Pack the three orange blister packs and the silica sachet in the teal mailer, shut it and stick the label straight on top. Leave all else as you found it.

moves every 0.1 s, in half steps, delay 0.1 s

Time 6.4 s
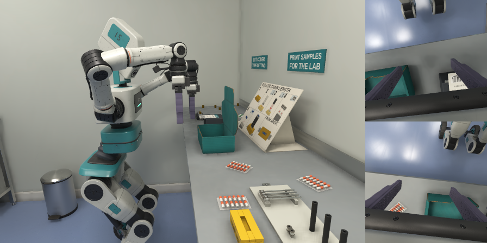C514 R499552476500600500498500600128e432495442 L513568556500600500498500600128e484513624

hold
R500496500 L500496500
R500484500e500484500 L500484500e500484500
R500470500e500468500 L500470500e500468500
R500458500e500458500 L500458500e500458500
R500448500e501456502 L498448501e499454498
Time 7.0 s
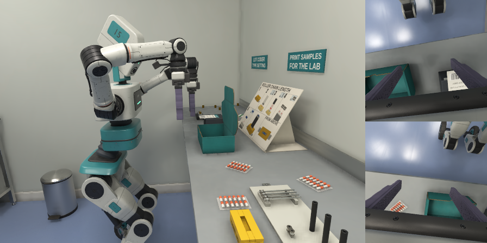C514 R499547476500600500498500600128e432492443 L513563556500600500498500600128e484509624

R500448500e501454502 L500448500e499454498
R500454500e501456502 L500454500e499456498
R500460500e500458500 L500460500e500460500
R500462500e500460500 L500462500e500460500
R500462500e500460500 L500462500e500460500
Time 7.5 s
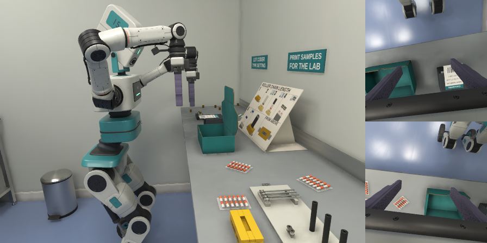C514 R499533476500600500498500600128e432477443 L513549556500600500498500600128e484495624

R500462500e500460500 L500460500e500460500
R500460500e500460500 L500460500e500460500
R500462500e500460500 L500462500e500462500
R500470500e501464497 L500472500e503466501
R500486500e500476496 L500486500e503478501
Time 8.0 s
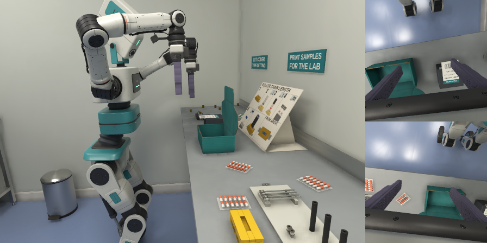C514 R499523476500600500498500600128e432467443 L513539556500600500498500600128e484484624

hold
R500500500
hold
hold
R518512491506500487500 L510494520501496497500
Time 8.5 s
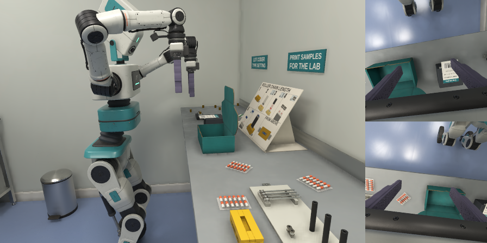C514 R499523476500600500498500600128e432466442 L513538556500600500498500600128e484483625

R541526479511500470500 L521492541501490493500
R565542468518500454500 L533488566504486488500
R578548462523500444500 L541486585506482487500
R576546465521500444500 L542486589506480487500e482488557
R565538470517500452500 L540486583506480487500e480486551
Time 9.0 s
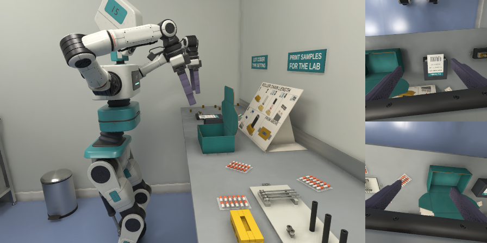C514 R515533468540590516495485599128e423492426 L521535574510599504484498599128e481482638

R554530474516500459500 L538484584507482484500
R545524482513500467500e514668492 L538484584507482484500
R532518487508502477500 L536486578506484487500
R515508494502502488500 L528490558503488492500
R503502497 L517494536502492495500
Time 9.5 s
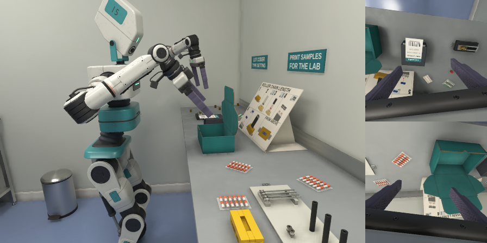C514 R526539464562574524490477597128e424527423 L530532594520597510469497595128e477481648

R500500500500500500500 L507496517
hold
hold
hold
hold
R502498499
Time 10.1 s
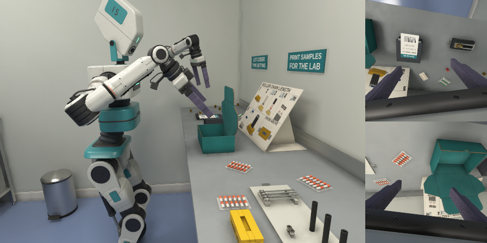C514 R526539464563574524490477597128e424529423 L532531597521597511467496594128e476481650

R504498499e500500500
R506498498502500499500e505508502
R510498498e510510503
R514498499503502501500e516502502
R517494500504502500500e516502502
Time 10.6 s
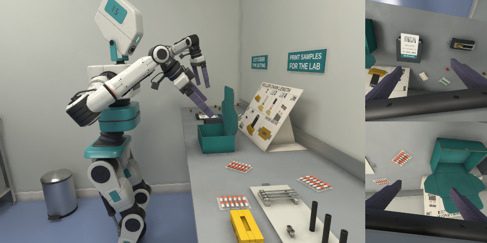C514 R527538463563574525490476597128e427529424 L532531597521597511467496594128e476480650

R517494500504500500500e519502503
R522494500e523502504
R524492501502500499500
R525488503502500499500e526496505
R525486503e526494505
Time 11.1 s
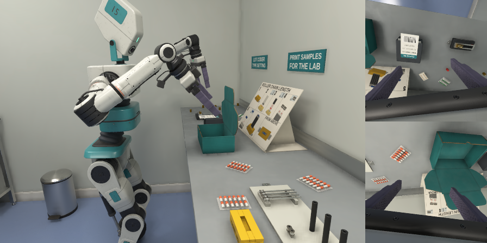C514 R533537463562573527490473596128e433529425 L532531597521597511467496594128e476480650

R527486502e526490505
R527486502e528488506
R525482503500498500500e528484506
R523482504498498501500e526480505
R520482503497500499500e521480504
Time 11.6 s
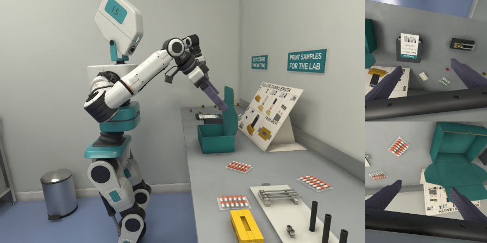C514 R539533464562573528490473596128e439527426 L532531597521597511467496594128e476481650

R520482501497500499500e519486505
R516482498497500499500e517482504
R514484499496502500500e512484504
R510486498e510486503
R506490500e504486500
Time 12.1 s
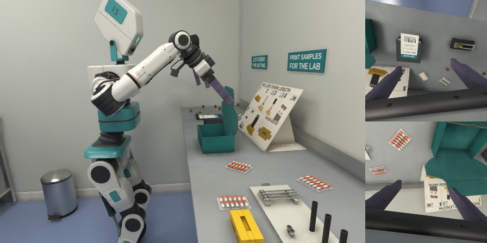C514 R545528464562574525490476597128e445521428 L532531597522597511467496594128e476480650

R506494498499500498500
R504496499
hold
hold
hold
R503522492499508509460
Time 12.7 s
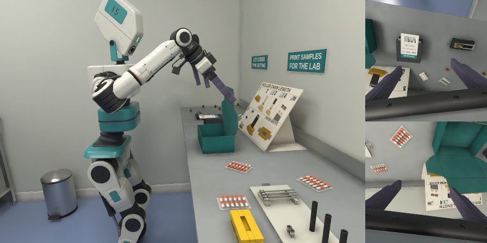C514 R546527464563574524490477597128e445520428 L532531597521597511467496594128e476481650

R508546482499518520460
R513572473500528532460
R516592465499536541460
R517606461498544548477
R515612457499546550500
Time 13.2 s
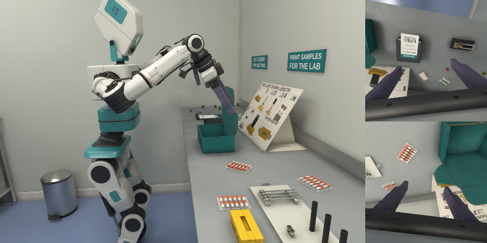C514 R549544457545589511519478596082e458522434 L532531597522597511467496594128e476481650

R514608460498544548500
R515602462497542546500
R511594470498536538500
R508590477497528529500
R505572485497518519500
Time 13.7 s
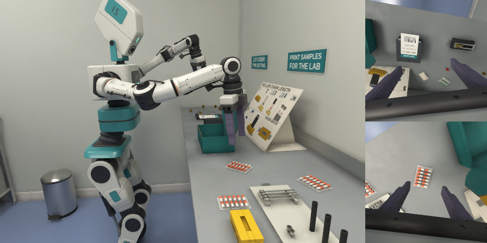C514 R552570448508600501557494582082e474523448 L532531597522597511467496594128e476481650

R504550494499508507500
R503528497
R502512499
hold
hold
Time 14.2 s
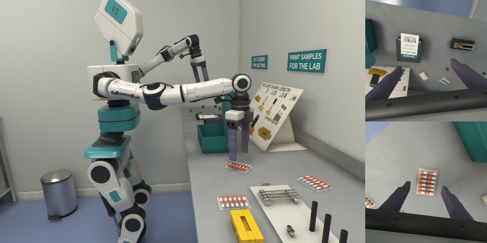C514 R553582446499600500564501577082e479524454 L532531597522597511467496594128e476481650

R500514500
R499528498500498500500
R499538498
R500542500500498500500
R501536502
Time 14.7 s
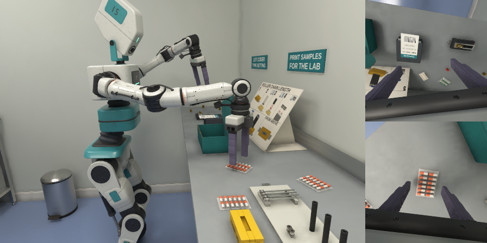C514 R553589446500600500563501577082e478528454 L532531597521597511467496594128e476481650

R501526502
R500514500
hold
hold
hold
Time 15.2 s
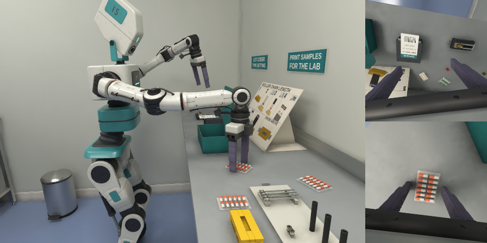C514 R553593446500600500563501578082e478529455 L532531597521597511467496594128e476481650

R500500500500500500468
hold
hold
hold
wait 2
R500486500
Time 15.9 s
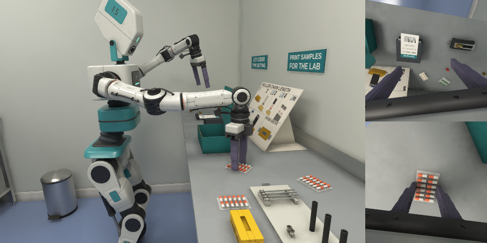C514 R553594446499600500563501578052e478529455 L532531597521597511467496594128e476481650

R500462500500500500497
R491434504
R472412511
R454398514
R440390517
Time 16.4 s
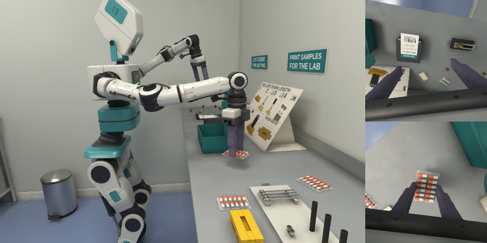C514 R549578448500600499563501578052e476525451 L532531597521597511467496594128e476481650

R434390524e461456455
R434392533e460440460 Le500500500
R439410552e467436472
R450438578e480448487
R470476603e500456504
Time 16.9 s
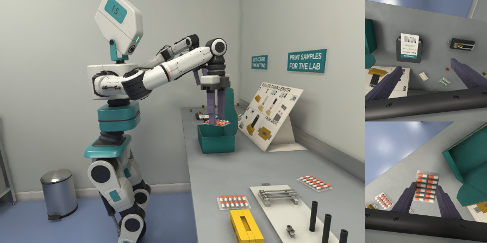C514 R532550458501600499563501578052e466513439 L532531597521597511467496594128e476480650

R490516616e519470520
R506538623
R512550622
R513554618
R513550607
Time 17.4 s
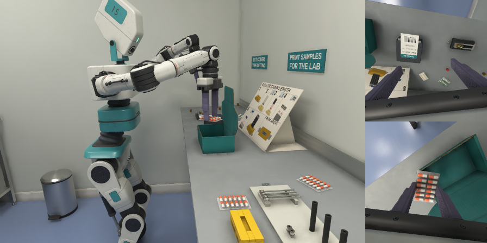C514 R531557489499600499563501578052e471507446 L532531597521597511467496594128e476481650

R511540586
R507528560
R503516535
hold
R501500502
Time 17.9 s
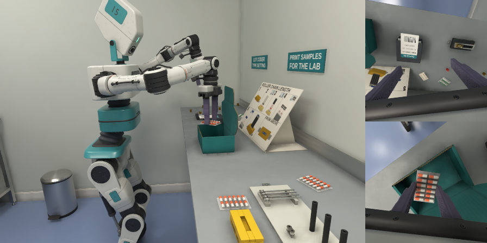C514 R533565507499600499563501578052e480511456 L532531597521597511467496594128e476481650

hold
hold
R511518506500486500500
R520540512500474500500
R520564513500472500500
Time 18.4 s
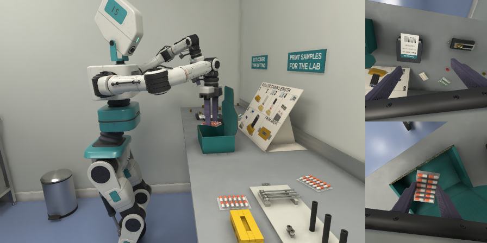C514 R535568508500600499557501582052e481511457 L532531597522597511467496594128e476481650

R515578511500478500500
R509584505500488500500
R503580503
R501562502
R500542500
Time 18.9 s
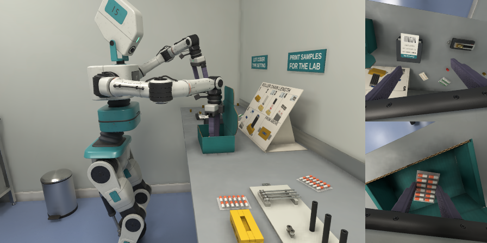C514 R538589510499600499546501589052e483520460 L532531597521597511467496594128e476481650

R500520500
hold
hold
R500500500500500500514
hold
hold
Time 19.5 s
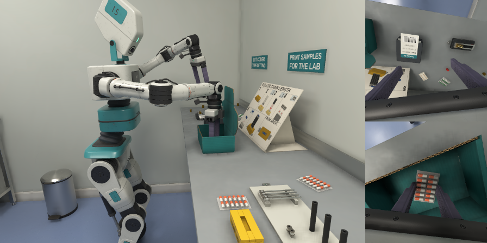C514 R538593510499600500546501589058e482523460 L532531597521597511467496594128e476481650

hold
R500496500
R500478500
R500454500
R499430498
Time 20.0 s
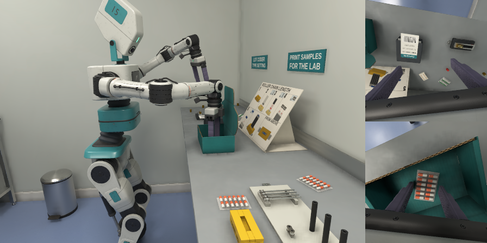C514 R538589510500600499546501589066e483522459 L532531597521597511467496594128e476481650

R498416494500504500500e500458496
R485424474495518498500e488460481
R471444449490536497500e474472463
R457466420488556496500e462480448
R447478400485570495500
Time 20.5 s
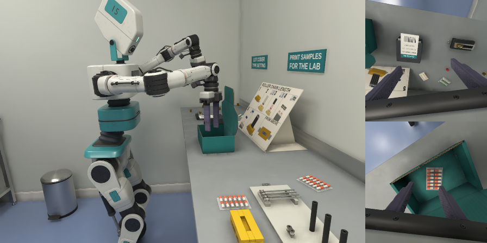C514 R533571502501600495563503578066e480513455 L532531597521597511467496594128e476480650

R442484392484576493500
R442484394484576491500
R446486403486568491500
R453488415486560491500
R466490436489546494500
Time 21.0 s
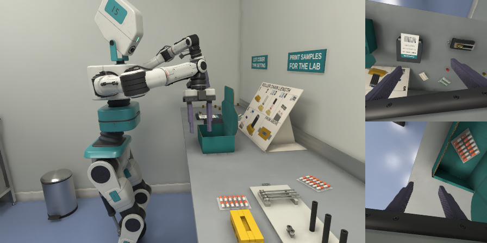C514 R518567474501598480598503521066e464511438 L532531597521597511467496594128e476481650

R477494460492530497500
R490498480495514498500
hold
hold
R500500500
hold
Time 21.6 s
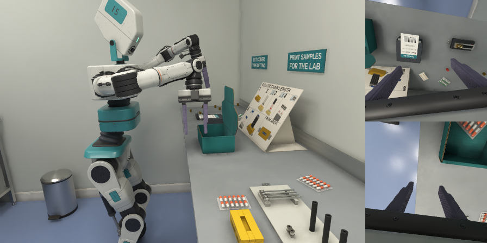C514 R514566466500597475600500502066e458511434 L532531597521597511467496594128e476481650

B500500495
B500500487
B500500477
R499500498 L501500497 B500500468
B500500460
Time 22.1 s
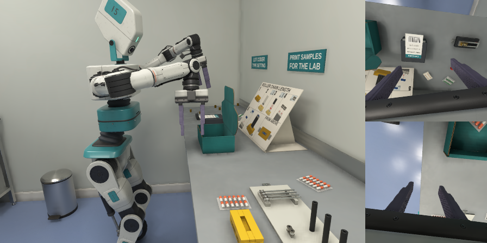C514 R509566461499597475600500497066e453511432 L534531590522597510472496596128e479481647

R497500499 B500500452
L499500498 B500500445
B500500438
B500500433
R499500498 B500500428
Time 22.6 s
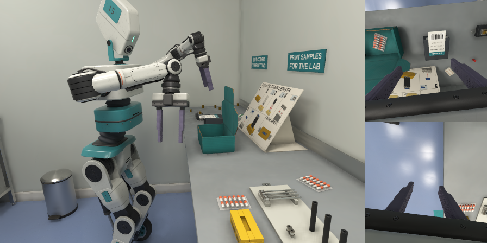C514 R487566441494597476597500477066e428511425 L537531563523597506492496600128e495481631

B500500424
L500500497 B500500421
B500500420
L500500500 B500500419
B500500420
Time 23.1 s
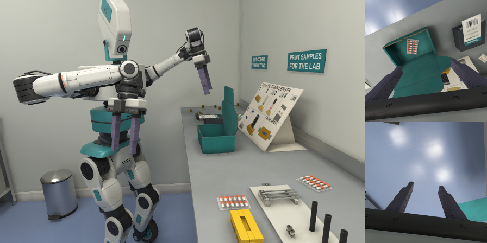C514 R444566420487597479585500447066e379511424 L531531519524597498524496597128e514481594

B500500422
B500500425
B500500428
B500500433
B500500439
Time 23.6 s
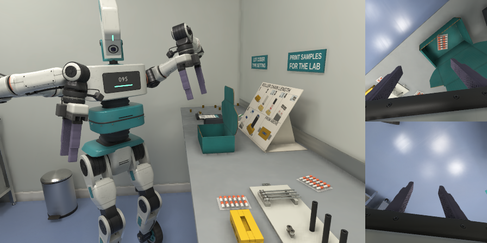C514 R407566414482597483568500427066e349511433 L516531487523597492548496587128e519481567

B500500446
R502500501 B500500453
L501500502 B500500461
B500500470
B500500479
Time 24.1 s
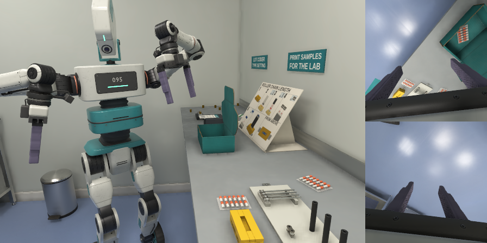C514 R380566416479597487554500416066e325511446 L501531468521597488564496577128e518481544

R502500500 B500500488
L502500500 B502500496
R502500500 B509500503
R502500498 L502502500 B522500508
B535500511
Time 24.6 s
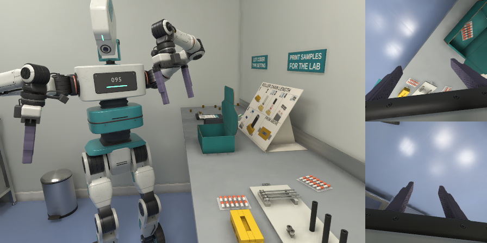C514 R380565413479597487552500414066e324511445 L501531463521597487565496576128e520481537

B545501514
B553501517
B560501519
B563501520
L502502498 B563501520
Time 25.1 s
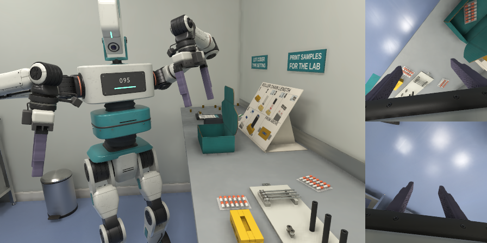C514 R402565390479597486557500418066e342511422 L521531446521597488561496579128e533481524

B560501520
B555501518
L498498500 B547501516
B538501513
B527500509
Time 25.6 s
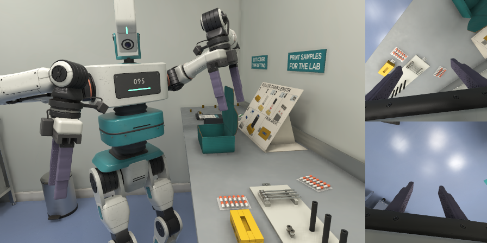C514 R432566363480597485562501422066e372511388 L547532428522597490555496584128e555481505

B514500504
L497498503 B503500503
B499500509
B499500519
B500500530
